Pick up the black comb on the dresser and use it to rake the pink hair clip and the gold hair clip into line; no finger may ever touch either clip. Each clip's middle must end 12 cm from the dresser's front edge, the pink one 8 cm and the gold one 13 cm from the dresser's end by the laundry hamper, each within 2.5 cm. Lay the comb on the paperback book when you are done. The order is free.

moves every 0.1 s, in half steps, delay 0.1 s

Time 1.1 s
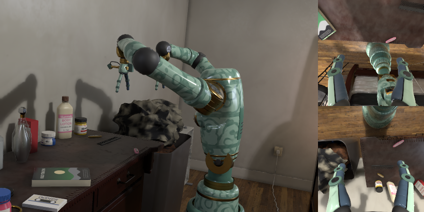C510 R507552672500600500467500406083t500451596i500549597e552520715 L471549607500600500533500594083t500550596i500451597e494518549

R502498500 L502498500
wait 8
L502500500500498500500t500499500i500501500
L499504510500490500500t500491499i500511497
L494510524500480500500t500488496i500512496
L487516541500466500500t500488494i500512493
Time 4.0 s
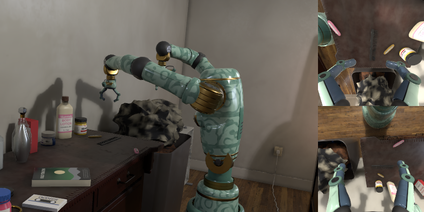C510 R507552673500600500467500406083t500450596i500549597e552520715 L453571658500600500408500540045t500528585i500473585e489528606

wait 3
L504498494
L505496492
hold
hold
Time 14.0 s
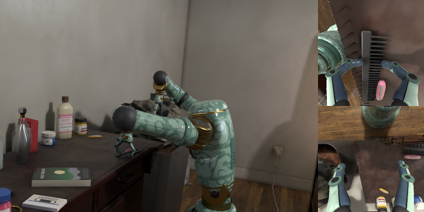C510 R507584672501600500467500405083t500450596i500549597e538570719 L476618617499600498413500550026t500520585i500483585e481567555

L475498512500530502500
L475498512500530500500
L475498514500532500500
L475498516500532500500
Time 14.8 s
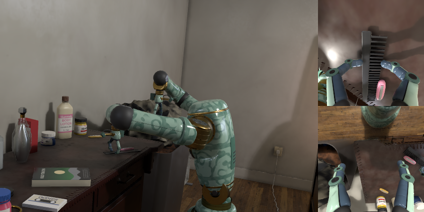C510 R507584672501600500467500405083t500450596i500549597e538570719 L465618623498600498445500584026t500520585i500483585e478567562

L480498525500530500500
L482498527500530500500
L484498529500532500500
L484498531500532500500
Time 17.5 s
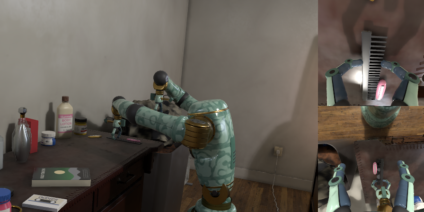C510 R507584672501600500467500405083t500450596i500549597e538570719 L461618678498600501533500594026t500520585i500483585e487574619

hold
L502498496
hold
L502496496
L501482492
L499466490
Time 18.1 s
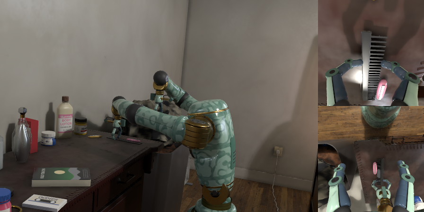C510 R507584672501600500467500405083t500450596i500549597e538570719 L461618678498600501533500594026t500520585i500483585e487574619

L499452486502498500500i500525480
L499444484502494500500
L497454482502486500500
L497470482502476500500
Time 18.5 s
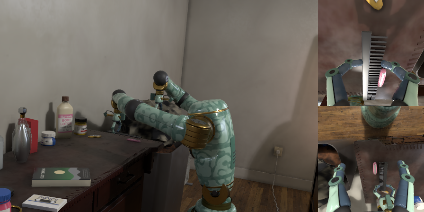C510 R507584672501600500467500405083t500450596i500549597e538570719 L461608676498600501531499595026t500520585i500483585e486569616

L495484482504466500500
L495494484506456500500
L495498482506450500500
L495498480506446500500
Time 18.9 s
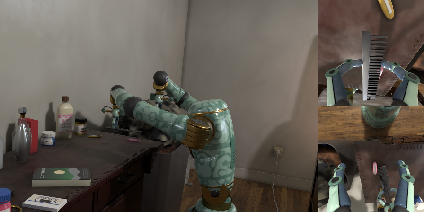C510 R507584672501600500467500405083t500450596i500549597e538570719 L459604673498600504507496600026t500520585i500483585e484566612

L495498480508446501500
L495498482506446504500e490492477
L495498482506444504500e495490482
L495500482506444504500e495492484
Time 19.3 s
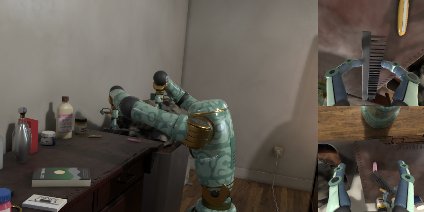C510 R507584672501600500467500405083t500450596i500549597e538570719 L457604669494600507467492594026t500520585i500483585e481565607

L493500480506446504500
L493498480506446504500
L495496482506444504500
L495498482504444506500
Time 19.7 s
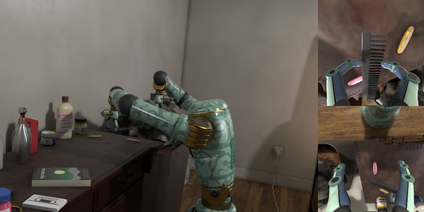C510 R507584672501600500467500405083t500450596i500549597e538570719 L456604666489599508432486572026t500520585i500483585e480563602

L495498482502446506500
L495498482502446506500
L495500482502444506500
L495500482503444508500
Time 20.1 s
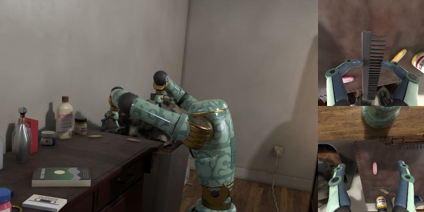C510 R507584672501600500467500405083t500450596i500549597e538570719 L454604663482598504409481538026t500520585i500483585e480561600

L495498482501446508500
L495498482501446508500
L495498484500446506500
L493500484500446506500
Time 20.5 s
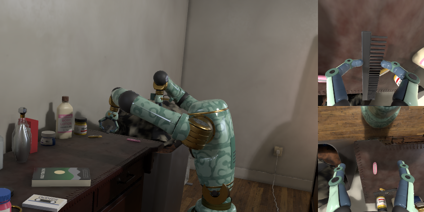C510 R507584672501600500467500405083t500450596i500549597e538570719 L452605659476597496403476498026t500520585i500483585e480559600

L493500484498450506500
L495502484498456506500
L497504488498460504500
L497506488498464504500
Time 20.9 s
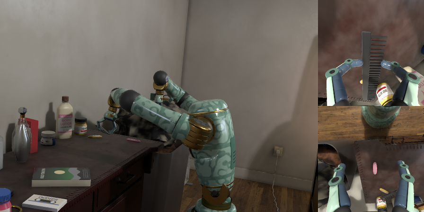C510 R507584672501600500467500405083t500450596i500549597e538570719 L450605656475596486412471463026t500520585i500483585e481559602

L497508488498466504500
L497506488498468504500
L497506490498468502500
L497506490496468502500
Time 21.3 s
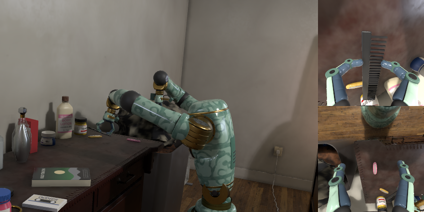C510 R507584672501600500467500405083t500450596i500549597e538570719 L449607654477595478426468441026t500520585i500483585e482560604

L497506490496474502500
L499504492498480502500
L500500494
hold
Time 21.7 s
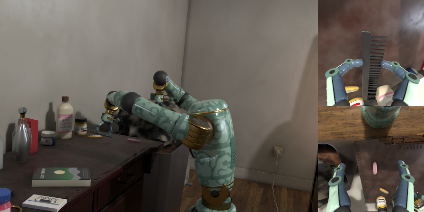C510 R507584672501600500467500405083t500450596i500549597e538570719 L449608652480594472439466428026t500520585i500483585e482562606

hold
L500514498
L498528500
L498534502
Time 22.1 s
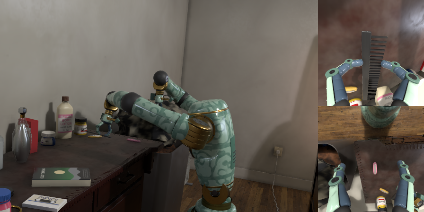C510 R507584672501600500467500405083t500450596i500549597e538570719 L448609652480594472440466428026t500520585i500483585e482562607

L502532506
L513520517
L520506525
L518500523500508500500
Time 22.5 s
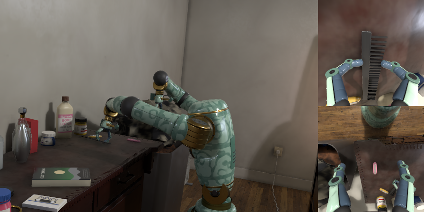C510 R507584672501600500467500405083t500450596i500549597e538570719 L449616655480594472440466428026t500520585i500483585e482566609

L509498515500518500500
L500498506502526500500
L494498500502530500500
L490498497500530500500
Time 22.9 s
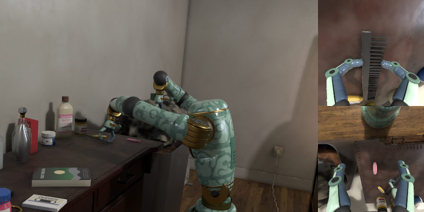C510 R507584673501600500467500405083t500450596i500549597e538570719 L450616659477594474432466435026t500520585i500483585e483566611

L488498495500530502500
L485498493500532502500
L486498495500532500500
L486498495500530500500
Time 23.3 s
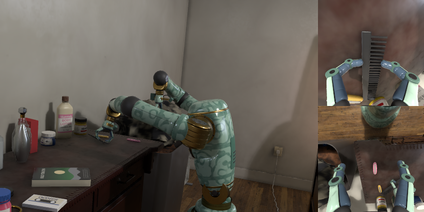C510 R507584672501600500467500405083t500450596i500549597e538570719 L447616659472594480419466453026t500520585i500483585e482566608

L486498497500530500500
L486498499500532500500
L486498499500532500500
L486498499500532500500
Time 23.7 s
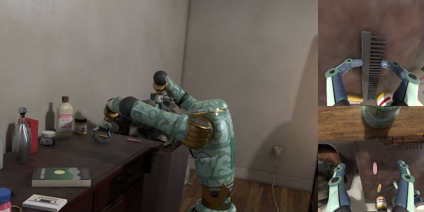C510 R507584672501600500467500405083t500450596i500549597e538570719 L444616659468594487410466474026t500520585i500483585e481566606

L484498501502530500500
L484498501502530500500
L486498501500532500500
L486498501500532502500
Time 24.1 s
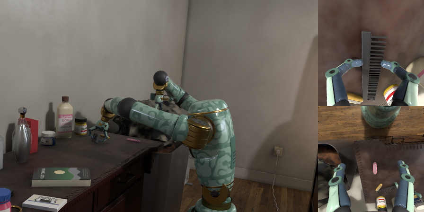C510 R507584672501600500467500405083t500450596i500549597e538570719 L440616660466594496406466495026t500520585i500483585e480567604

L488498503500530502500
L490498503500530500500
L490498503500532500500
L494500504500532500500
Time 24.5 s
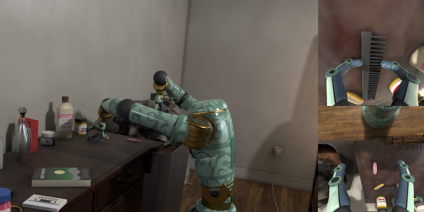C510 R507584672501600500467500405083t500450596i500549597e538570719 L437616661466594504408466518026t500520585i500483585e479568602

L496500504500530500500
L500498504500530500500
L504496502502532500500
L512498495502530500500e495496484
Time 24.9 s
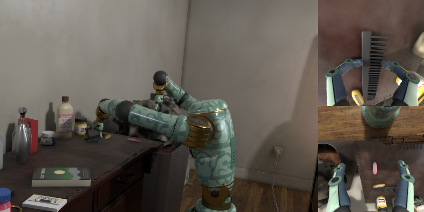C510 R507584672501600500467500405083t500450596i500549597e538570719 L436616662467594511415466539026t500520585i500483585e478569601

L523498488500524500500
L537498477500516500500
L546498469500508500500
L552498462500498500500
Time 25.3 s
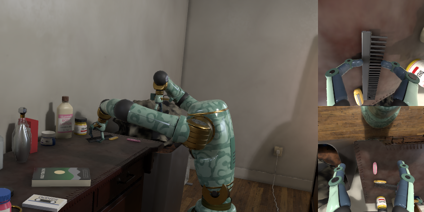C510 R507584672501600500467500405083t500450596i500549597e538570719 L440616660470594518423466554026t500520585i500483585e477567595

L555498460500488500500
L556498462500480500500
L556498464500474500500
L556500466500470500500
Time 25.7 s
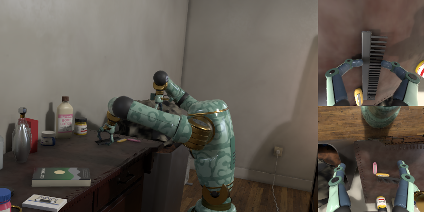C510 R507584672501600500467500405083t500450596i500549597e538570719 L451616652469594515419465548026t500520585i500483585e477562585

L554498470500470500500
L550498474500470500500
L549500477500470498500
L539498481500474498500
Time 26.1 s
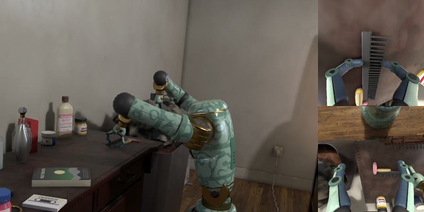C510 R507584672501600500467500405083t500450596i500549597e538570719 L463616646466594508411465529026t500520585i500483585e478559581

L529498486500480500500
L518498493
hold
L502498498500500500500
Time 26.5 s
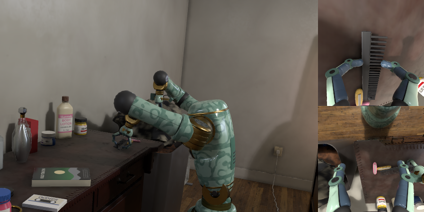C510 R507584672501600500467500405083t500450596i500549597e538570719 L469616643466594503407466516026t500520585i500483585e478557581

hold
L500496500
L498484500
L494468498500498500500
L487456491500494498500e507480489
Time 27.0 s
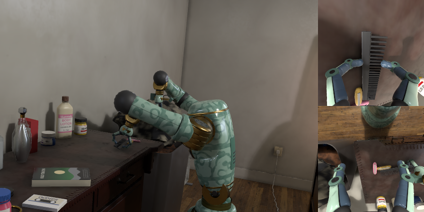C510 R507584672501600500467500405083t500450596i500549597e538570719 L469615643466594503407466516026t500520585i500483585e478557581

L485452481500490498500e509478481
L483464461502480496500e508484469
L484482443502468494500e505496458
L485492427502460494500
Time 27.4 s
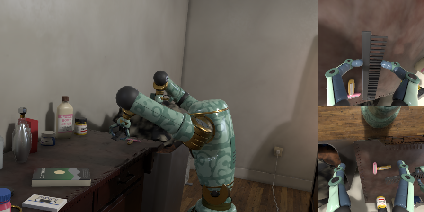C510 R507584672501600500467500405083t500450596i500549597e538570719 L465606639467595500406468507026t500520585i500483585e480552577

L484498419501456492500
L482498413501452492500
L482498413501452492500
L482498413503452492500
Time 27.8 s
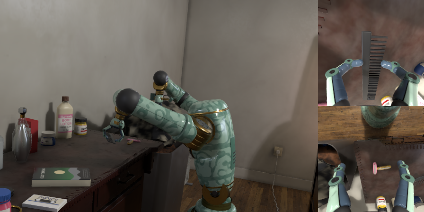C510 R507584672501600500467500405083t500450596i500549597e538570719 L461605622474596491407473476026t500520585i500483585e482554564

L482498413504452494500
L484500413504452494500e522514442
L484498413506452494500e526512444
L482498413506452496500
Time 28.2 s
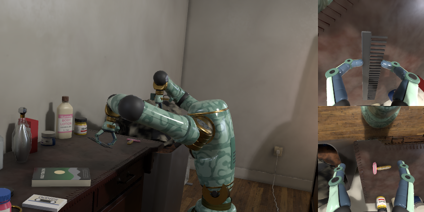C510 R507584672501600500467500405083t500450596i500549597e538570719 L457606603484598487421479443026t500520585i500483585e486557549

L482498413506454496500
L482498413508454495500
L484498413508452495500
L484498413508452497500
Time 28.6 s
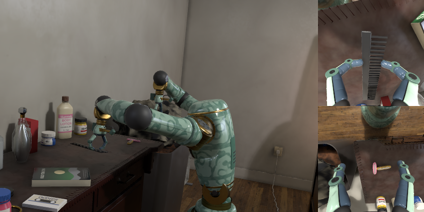C510 R507584672501600500467500405083t500450596i500549597e538570719 L453605584493599488445486418026t500520585i500483585e493562537

L484498413508452497500
L484498413508452499500
L484498415508454499500
L484498415508454499500
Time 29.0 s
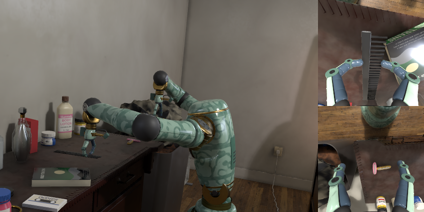C510 R507584672501600500467500405083t500450596i500549597e538570719 L449606564499600492478492403026t500520585i500483585e499567529

L484500417506454500500
L487502429506460502500
L490504445506468502500
L494518464504480502500
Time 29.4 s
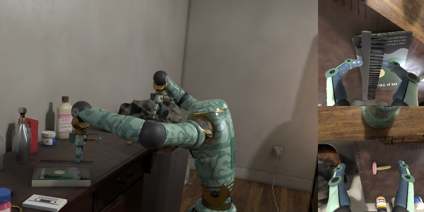C510 R507584672501600500467500405083t500450596i500549597e538570719 L445606547501600498512498401026t500520585i500483585e503571525

L499530480500490502500
L501530492
L502522498500498500500
L502510500
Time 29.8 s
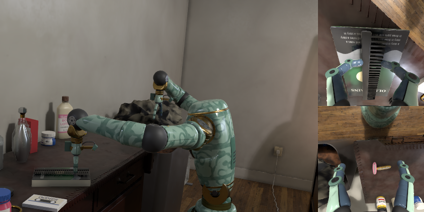C510 R507584672501600500467500405083t500450596i500549597e538570719 L444612541500600500522500402026t500520585i500483585e504573524

hold
Lt500481486i500527476
L502500502t500480486i500527475
Lt500483490i500524482
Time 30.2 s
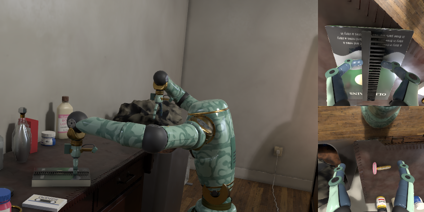C510 R507584672501600500467500405083t500450596i500549597e538570719 L443613541500600500522500402027t500520584i500483585e504574524

Lt500494497i500510496
Lt500501500i500499501
Lt500503499i500497500
Lt500505500i500494500
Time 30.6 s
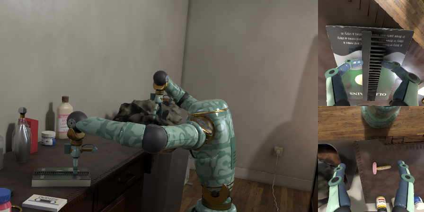C510 R507584672501600500467500405083t500450596i500549597e538570719 L443613541500600500522500402028t500521584i500483586e504574524

Lt500510500i500488499
Lt500507500i500487499
Lt500503500i500488499
Lt500499500i500492499
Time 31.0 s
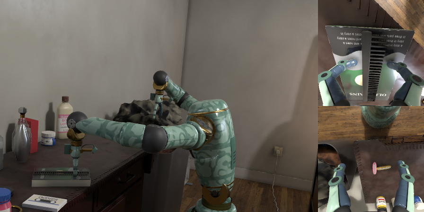C510 R507584672501600500467500405083t500450596i500549597e538570719 L443613541500600500522500402046t500530584i500473584e504574524

hold
L502496502
L502484502
L504468500i500496500e494484506
L506454502i500499500
L512442505
